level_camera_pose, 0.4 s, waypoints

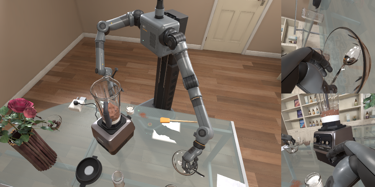R -155 889 886, 69 63 -36, -28 -23 -93, 87, tips 17 -5 124, 28 98 125, 6 98 125, -17 98 121. L 299 956 347, 21 81 -54, 95 -3 32, 30, tips 17 -23 123, 26 -70 125, 6 -70 125, -13 -40 67. Camera 1035, 1 71 71, 100 -1 0
R461722471569563464472477407087t500500500i500500500m500500500r500500500 L575739337521581446595497532030t500500500i500500500m500500500r500500500

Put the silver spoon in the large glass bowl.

R461722471569563464472477407086 L575737338521581446595497532033t500502500
